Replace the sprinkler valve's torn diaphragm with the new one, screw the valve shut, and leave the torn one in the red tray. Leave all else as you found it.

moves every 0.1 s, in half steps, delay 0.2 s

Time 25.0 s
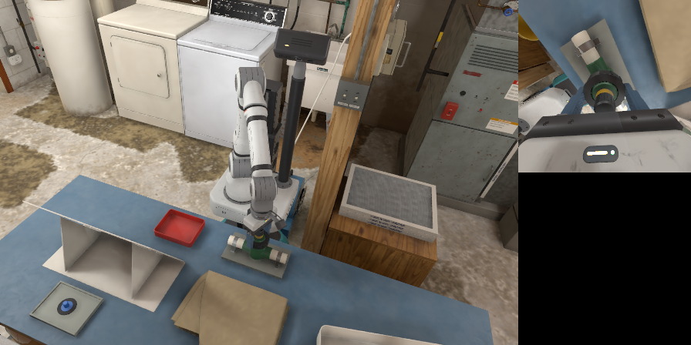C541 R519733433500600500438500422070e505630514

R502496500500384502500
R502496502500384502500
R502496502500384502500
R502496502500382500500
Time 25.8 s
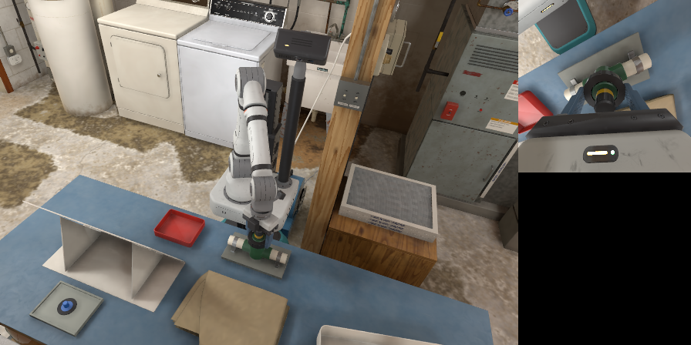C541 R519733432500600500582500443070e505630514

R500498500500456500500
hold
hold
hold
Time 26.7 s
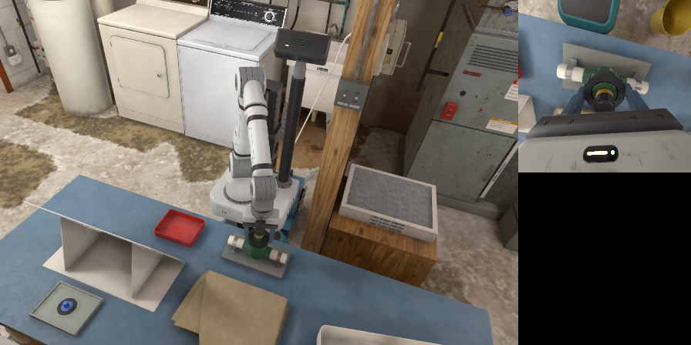C541 R519733433500600500600500496070e505630514

R500498500500504500500
R500492500500526500500
R500484500500550500500
R500476500500576500500
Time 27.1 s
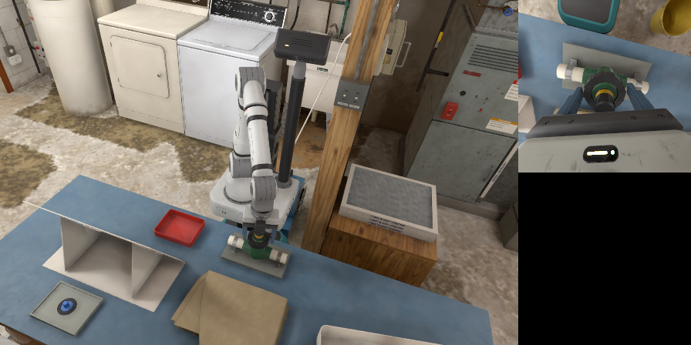C541 R519733433500600500600500495081e505630514

R500472500500594498500
R500474500500602498500
R500480500500604500494
R500488500500604500500
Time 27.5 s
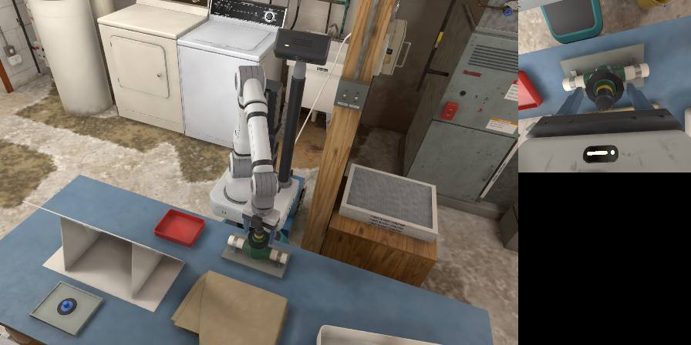C541 R519728433500600500585500448081e505630516

R500496500500604500487
R500500500500604498500
R500500500500604498494
R500500500500604500500
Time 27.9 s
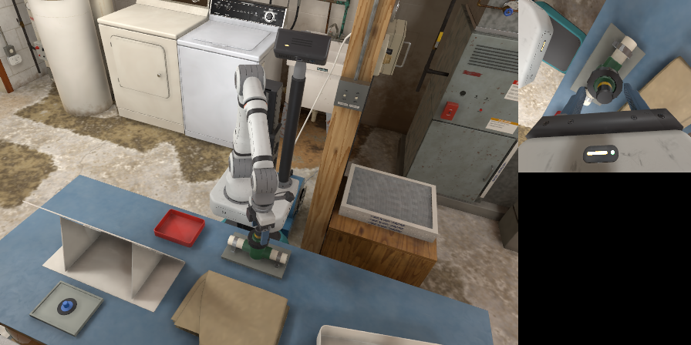C541 R519725433500600500527500404068e504630517

R500500500500604500494
R500500500500604498500
R500500502500606498494
R500500502500606498500
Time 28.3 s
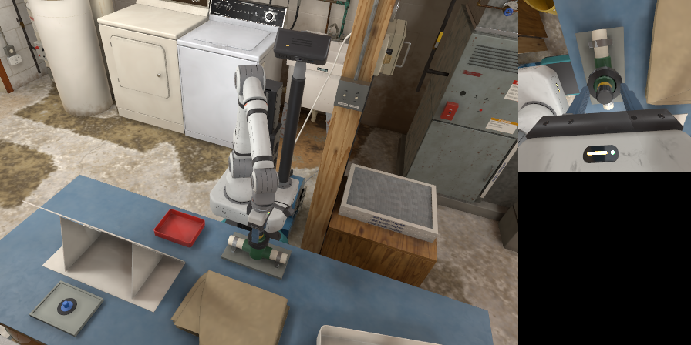C541 R519726433500600500454500411056e505630517

R500500500500604500494
R500500500500604500500
R500500500500600498494
R500500500500588498500
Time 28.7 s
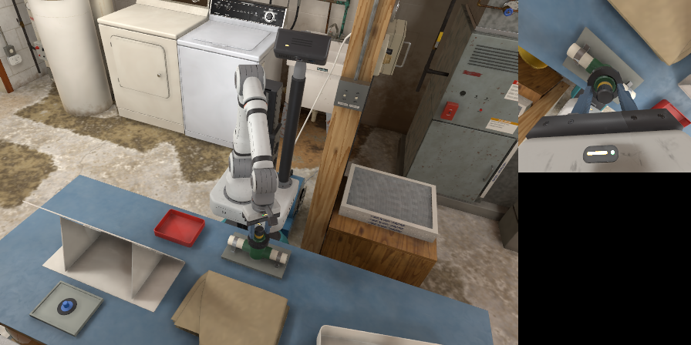C541 R519726433500600500406500467044e504630518

R500498500500568498462
R500500500500538500500
R500500500500514500500
R500500500
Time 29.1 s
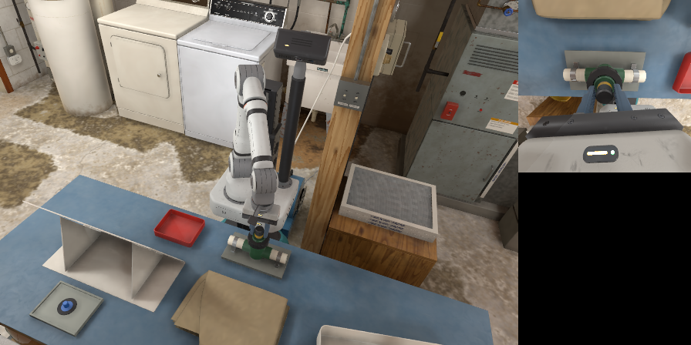C541 R519726433500600500404500528029e504630517

hold
hold
R500488500
R500476500
R500458500
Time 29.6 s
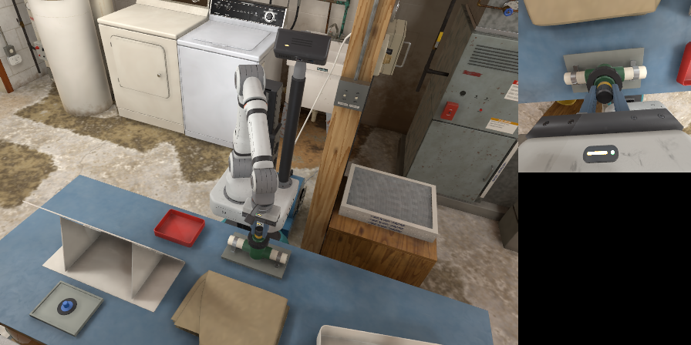C541 R519725433500600500406500534027e504630517

R502448498
R517450493
R537460486
R565476473
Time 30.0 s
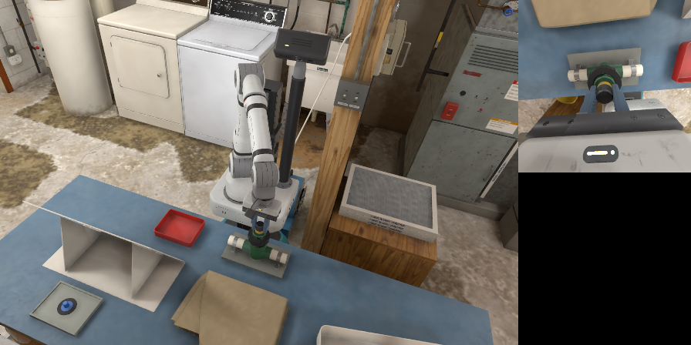C541 R519718433500600500406500534027e504629520

R587490464
R598498458
R600500458
R600506460
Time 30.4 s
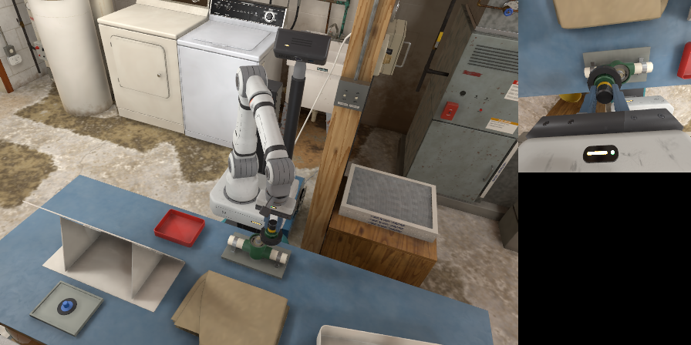C541 R531712427500600500406500534027e507630515

R598518460
R585544464
R566570471
R539590482
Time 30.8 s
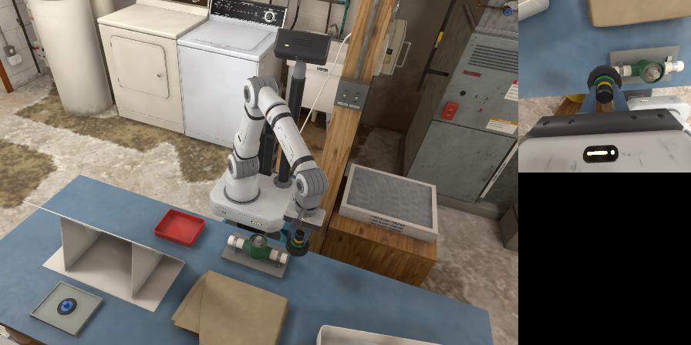C541 R552714419499600500406499534027e515634502

R517598493
R504594499
R500578500
R500556500
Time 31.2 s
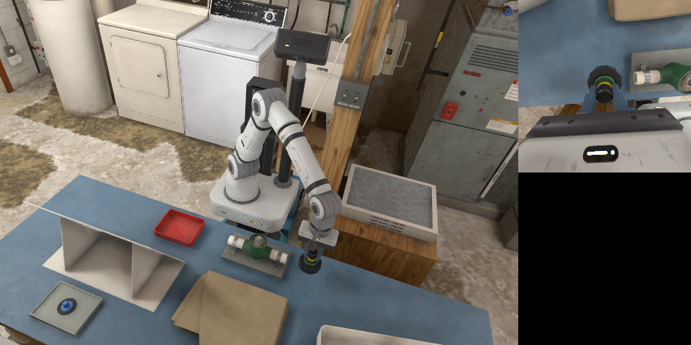C541 R562731415500600500406500534027e522638492

R500538500
R500522500
R498512500
R498504500
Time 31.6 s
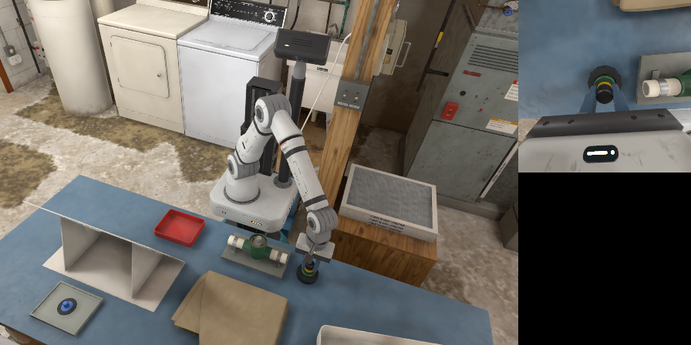C541 R562744415500600500406500534027e524641488

hold
hold
R500502500
R500504500
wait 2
R500506500500500500517
hold
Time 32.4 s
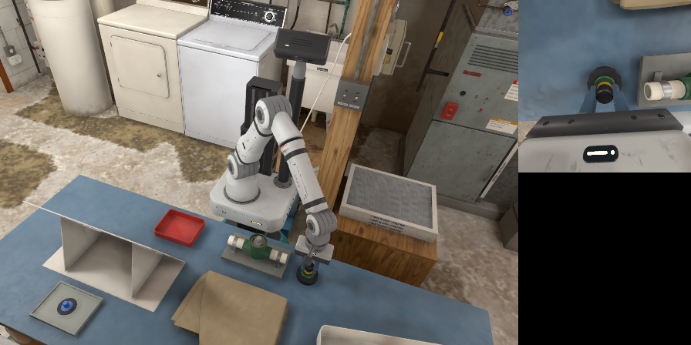C541 R562746415500600500406500534027e524641487

hold
hold
R500498502
hold
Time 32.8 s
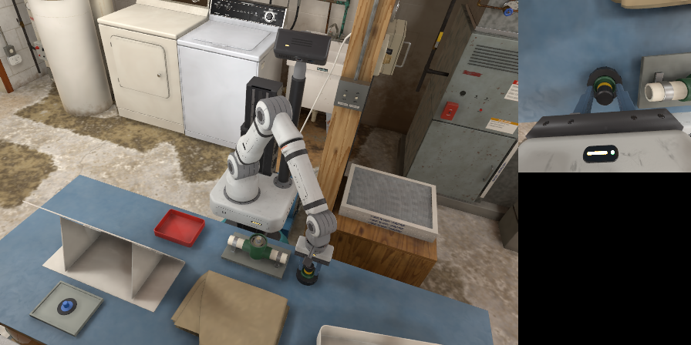C541 R562747414499600500406499534044e525641486

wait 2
R500488500
R500476500
R500458500
R498444500
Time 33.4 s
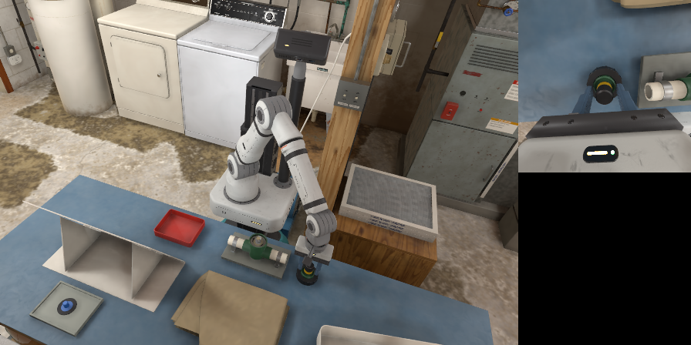C541 R562746415500600500406500534044e524641487

R489422504
R476406510500500500497
R450414522
R424436532
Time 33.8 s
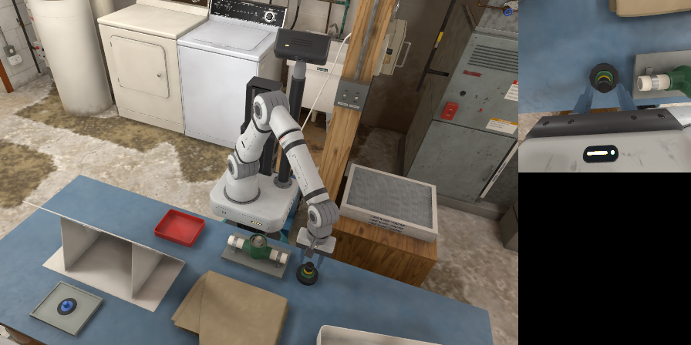C541 R561735415500600500406500534044e522638491

R404464541502500500497
R399486544502500500494
R395498543
R395502543
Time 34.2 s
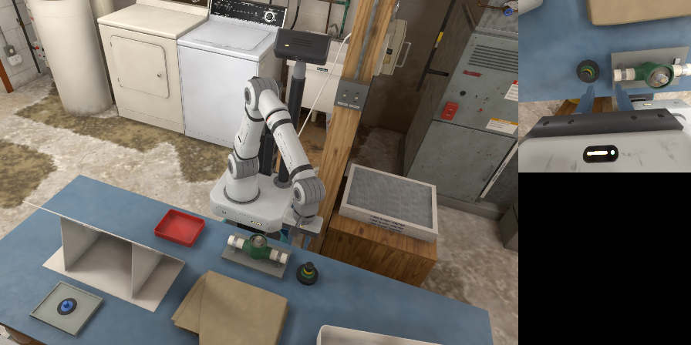C541 R547721421500600500406500534038e513633503

R406504539
R421508533
R450516520500500502500
R476524510500500502497
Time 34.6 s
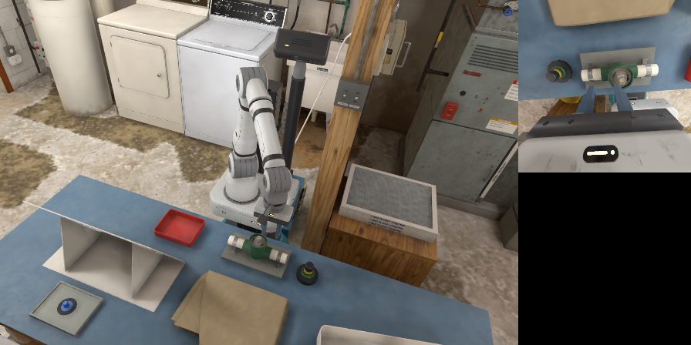C541 R526721430501600500406501534035e506630515

R493524503
R498516500
hold
hold
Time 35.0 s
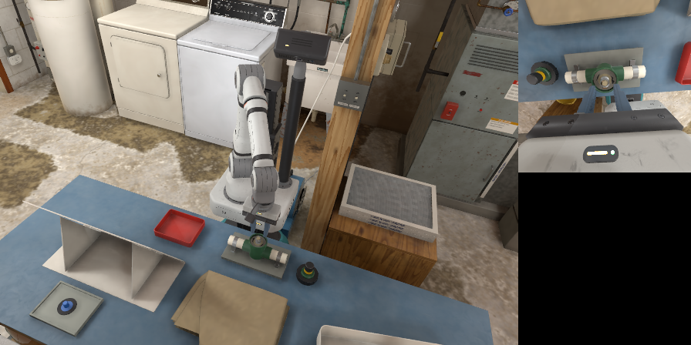C541 R519725433500600500406500534032e504630518

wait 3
R500514500
R500528500
R500532500
R500528500
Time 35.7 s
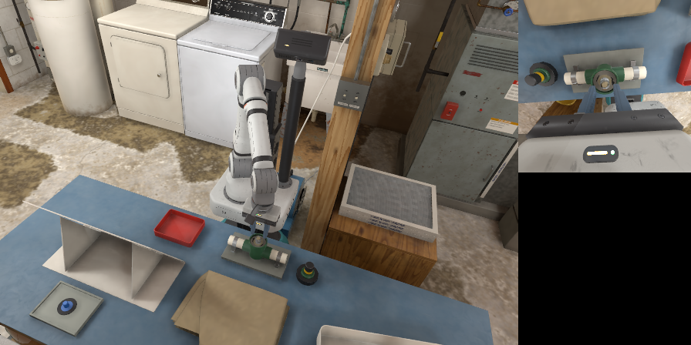C541 R519726433500600500406500534032e505630517

R500522500
R500514500
hold
hold
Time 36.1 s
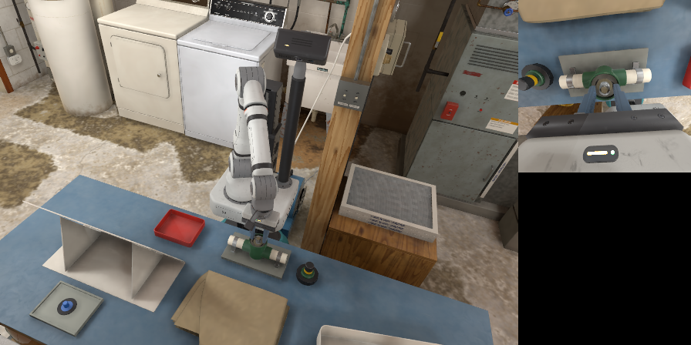C541 R519732433500600500406500534032e505630514

R500500500500500500468
hold
hold
hold
hold
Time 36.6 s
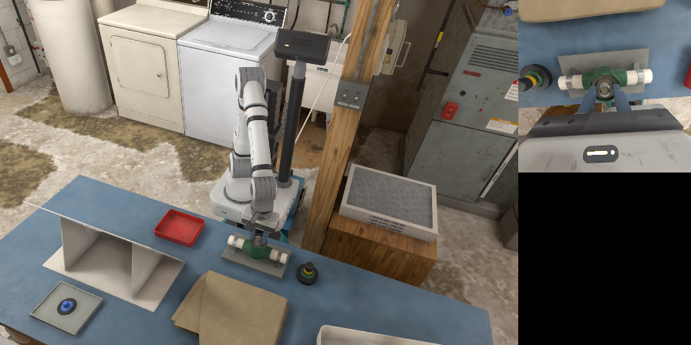C541 R519733433500600500406500534027e505630514

hold
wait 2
R500490500
R500480500
R500468500
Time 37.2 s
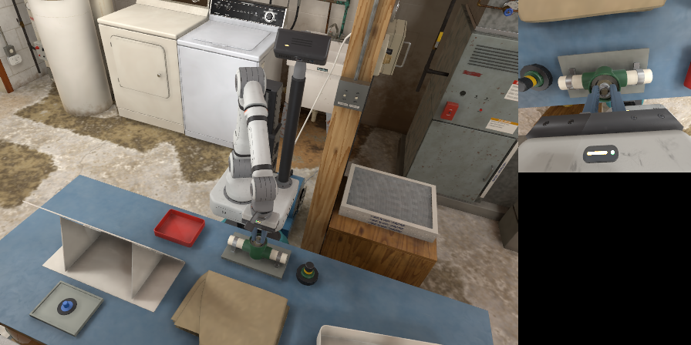C541 R519733433500600500406500534020e505630514

R498462502
R481464507
R457470513
R427482522
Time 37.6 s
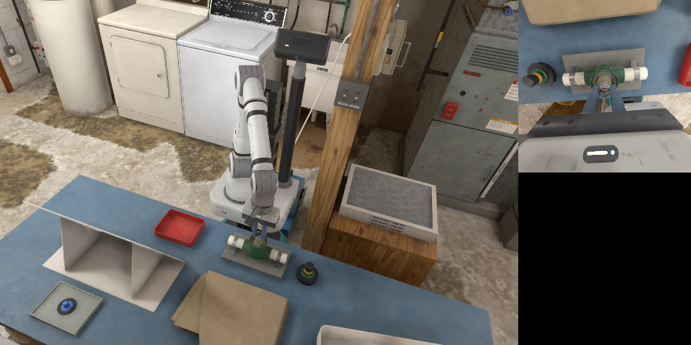C541 R519726433500600500406500534020e505630517

R406492529
R393498533
R391504532
R395522531
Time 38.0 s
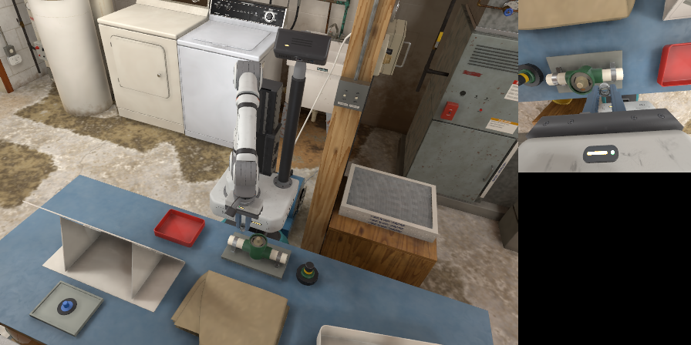C541 R503723438501600500406501534020e503629524

R404544528
R430574521
R455596513
R479600505
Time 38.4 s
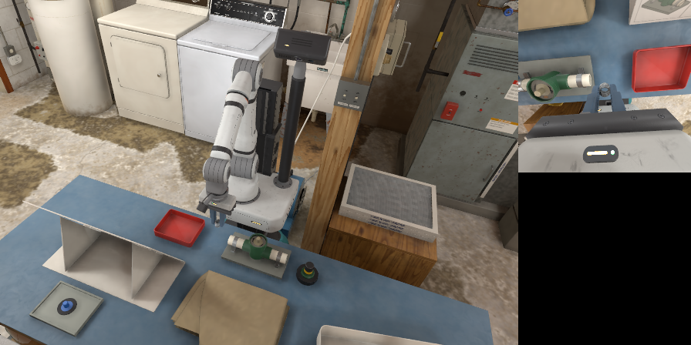C541 R482729444501600500406501534020e502629526

R493588503
R500564500
R500544500
R500526500
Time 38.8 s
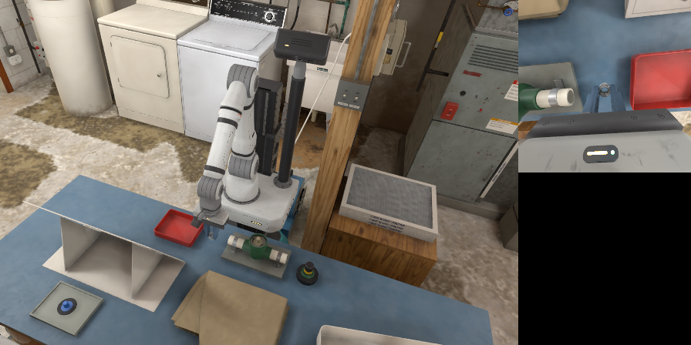C541 R478748445500600501406500534020e499630516

R500516500
hold
hold
R500502500500500500514
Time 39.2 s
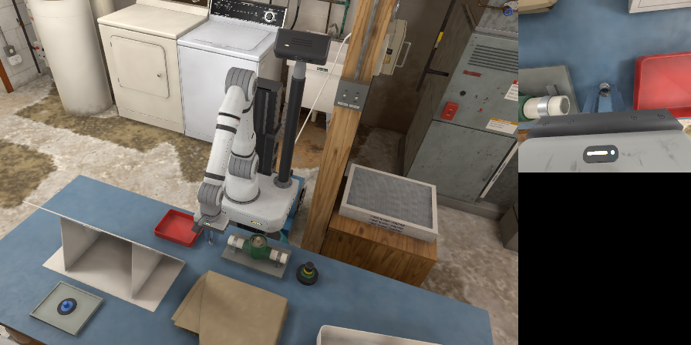C541 R478753445500600500406500534020e497631511

hold
hold
hold
hold
hold
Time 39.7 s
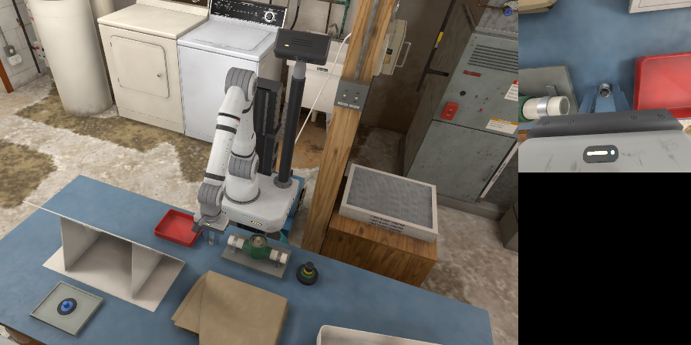C541 R478753445500600500406500534033e497631511

R500494500
R500486500
R500478500
R500466500
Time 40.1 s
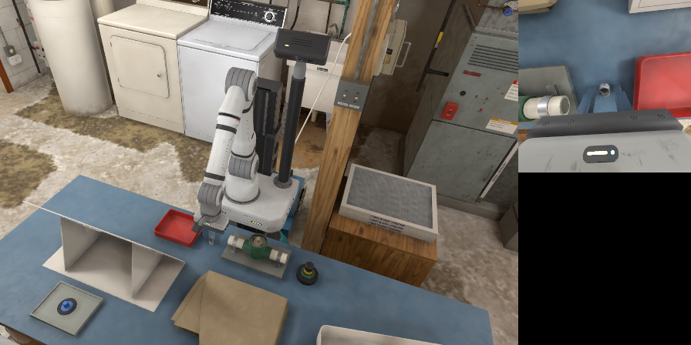C541 R478753445500600500406500534034e497631511

R500442500
R502416500
R512402498
R528402492500500500497
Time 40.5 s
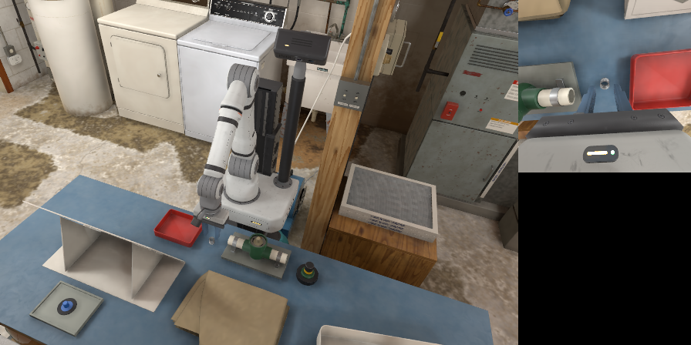C541 R478743445500600500406500534034e499630517

R551420484
R575440478500500500497
R592466471
R601486468
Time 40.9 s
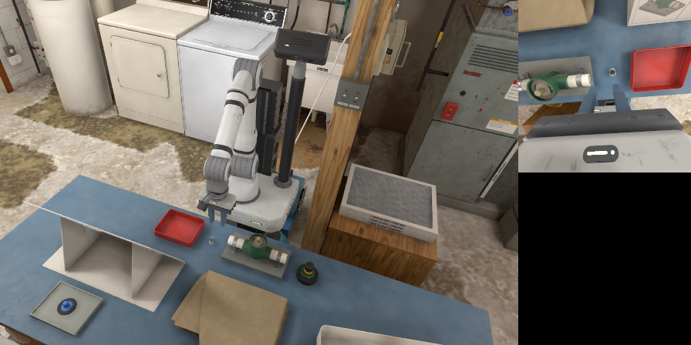C541 R486725443500600500406500534029e502629527

R603498467
R600502470500500498497
R588506474
R571512477
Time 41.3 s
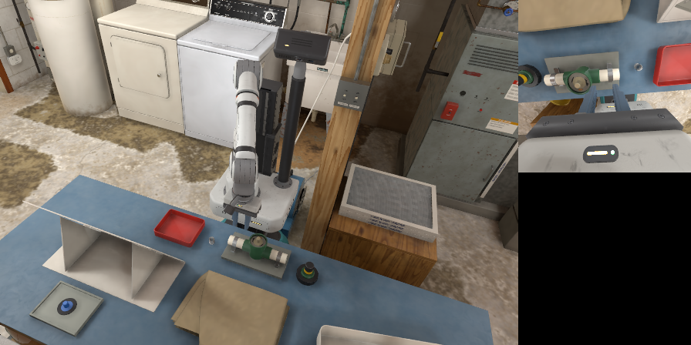C541 R506721436499600500406499534026e503629525

R543520485
R519524493500500498500
R504520499
R502514500
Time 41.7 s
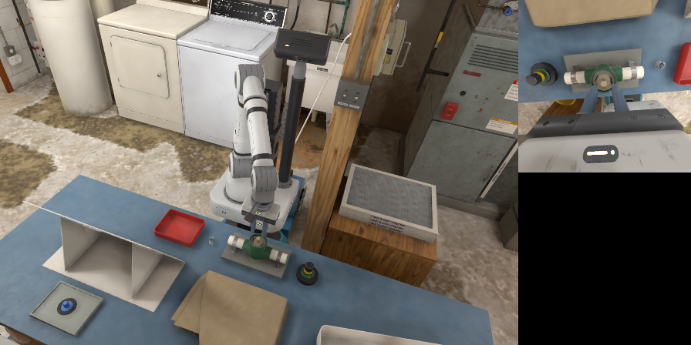C541 R519724432499600500406499534026e504630518

hold
R500502500
hold
hold
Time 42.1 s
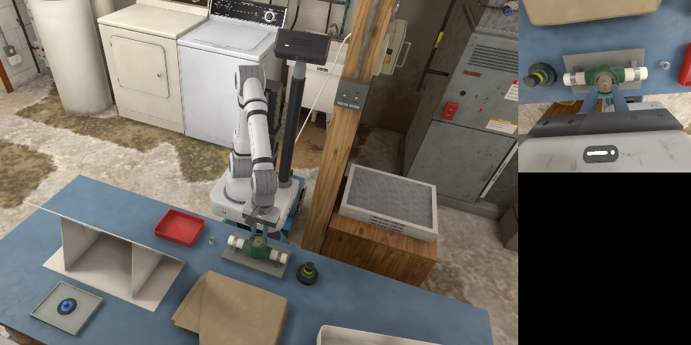C541 R519727432500600500406500534026e505630517

R500514500
R500526500
R500532500
R500528500
R500522502
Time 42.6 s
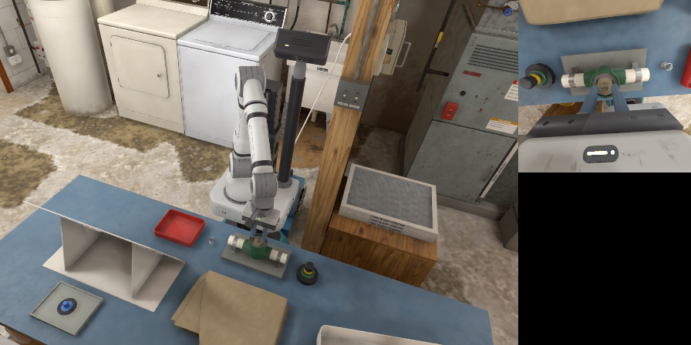C541 R519730432500600500406500534026e505630515

R500512500
R500504500
R500502500
R500500500500500500474
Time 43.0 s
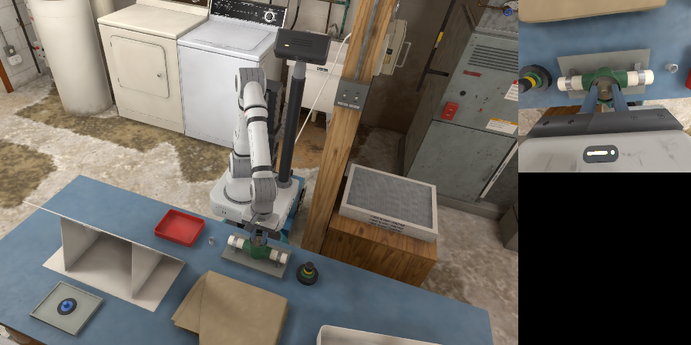C541 R519734432500600500406500534026e505630513

R500500500
hold
hold
hold
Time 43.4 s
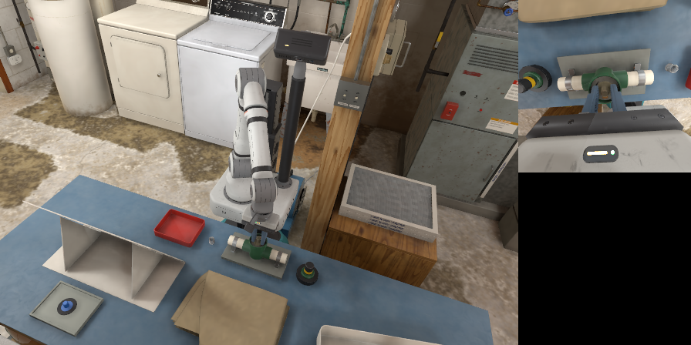C541 R519734432500600500406500534017e505630513

hold
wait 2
R500482500
R498464502
R481456507
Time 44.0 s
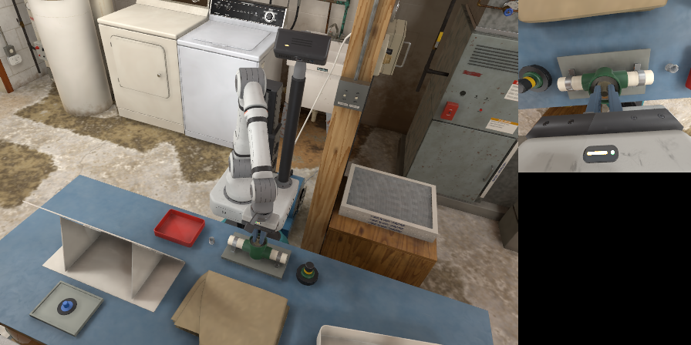C541 R519734432500600500406500534013e505630513

R459460513
R427474524
R403486536
R385496542
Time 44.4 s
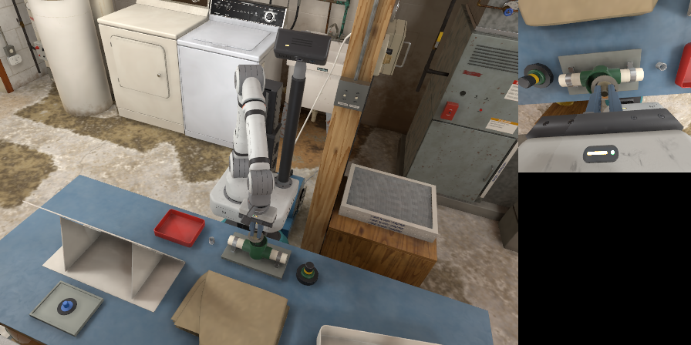C541 R515727434500600500406500534013e504630518

R382498541
R380500541
R379500542
R379500542
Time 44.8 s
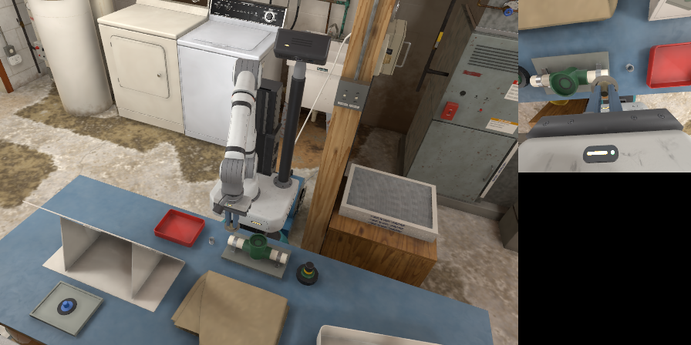C541 R493725442501600500406501534013e502629527

R379502542
R379506542501500504500
R384514541
R405532533
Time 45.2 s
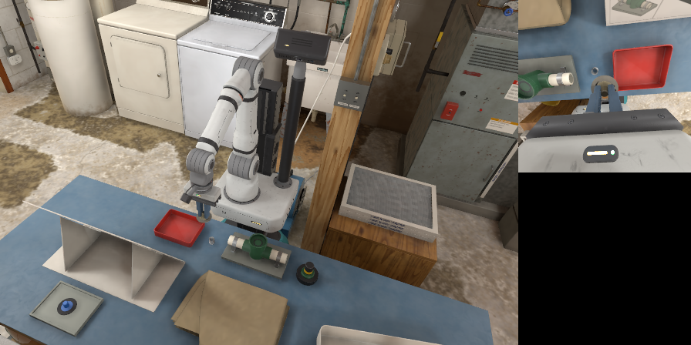C541 R469725450501600500406502534013e502629529

R431548523
R463550512
R487542504
R498526500
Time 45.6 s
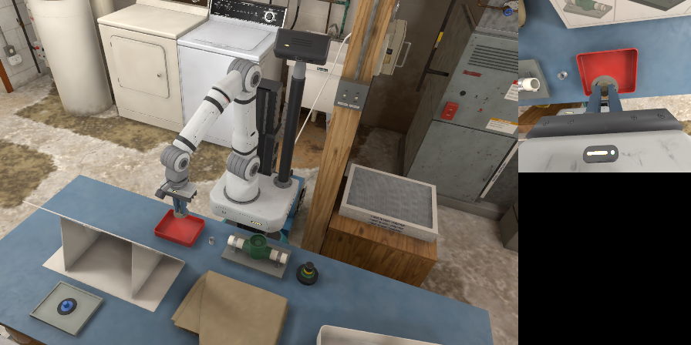C541 R449731458501600500406501534013e499629524

R500514500
R500506500
hold
hold
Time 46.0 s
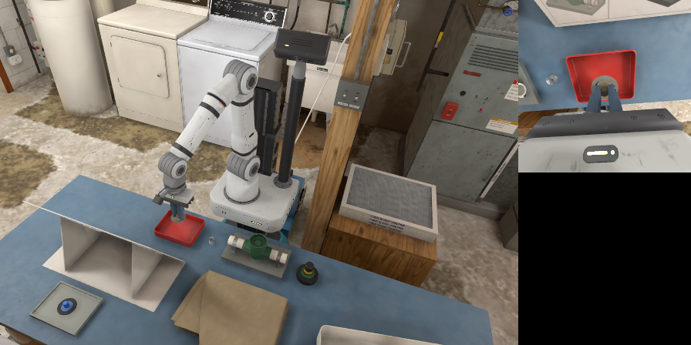C541 R447737458500600500406500534013e496629521

hold
R500514500
R500530500
R498550500
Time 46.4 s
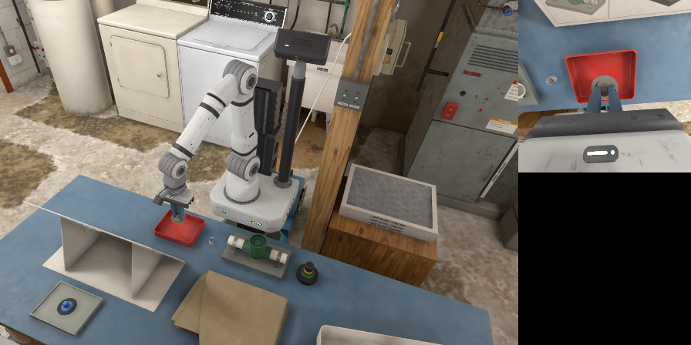C541 R447737458500600500406500534013e496629521

R498560500
R500554500
R500538500
R502522500
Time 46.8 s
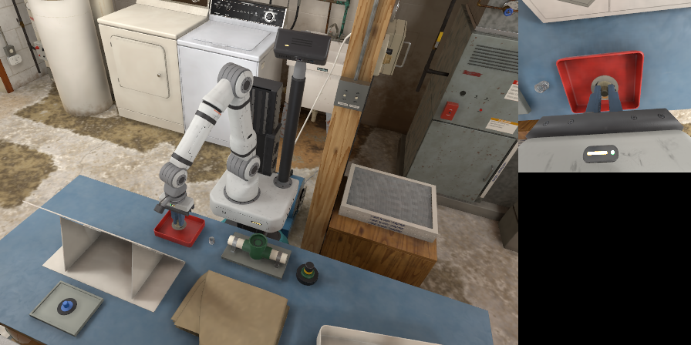C541 R447748458500600500406500534013e492630516

R500512500500500500516
hold
hold
hold
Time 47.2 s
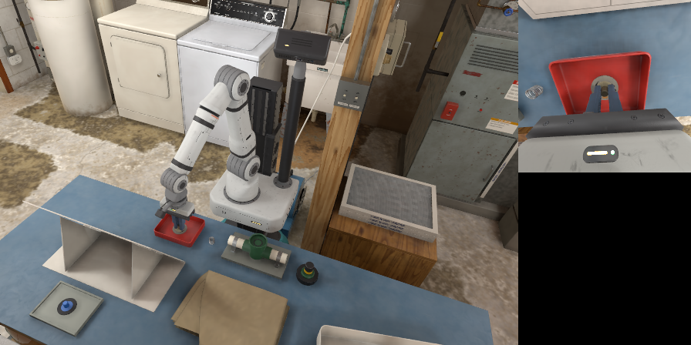C541 R447752458500600500406500534013e490631513

hold
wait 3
R500488500
R500474500
R500460500
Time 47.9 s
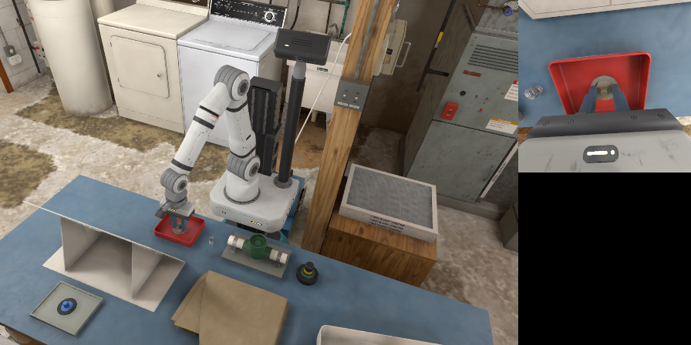C541 R447752458500600500406500534029e490631513

R498450502500502500500
R488440508500512500500
R477434518500522500500
R463422528500534500500
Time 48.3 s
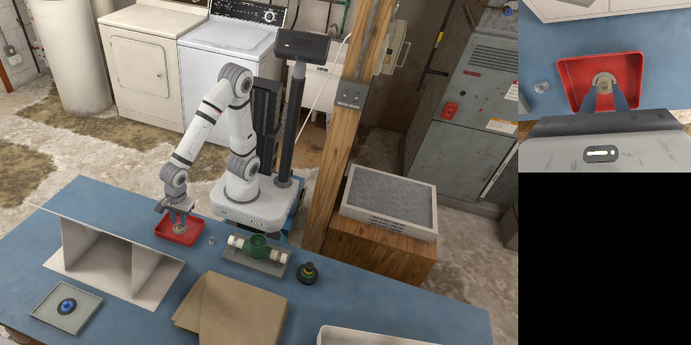C541 R447745458500600500406500535029e493630517

R453410537500542500500
R445408548500550500500
R439416559500556498500
R431428574502564498500
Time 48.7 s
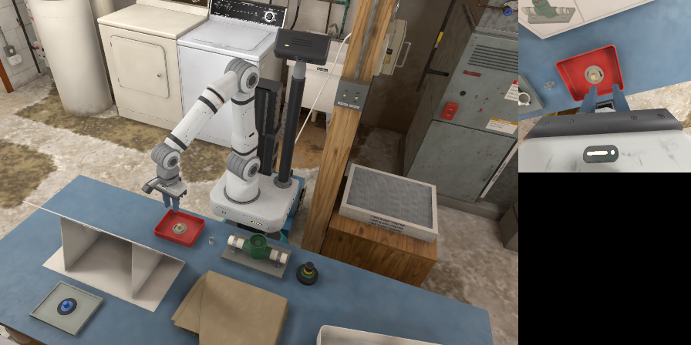C541 R440729463500600500416500555029e498629525

R423438586502572500500
R420444592502574500500
R419448596500574500500
R423452598502576500500
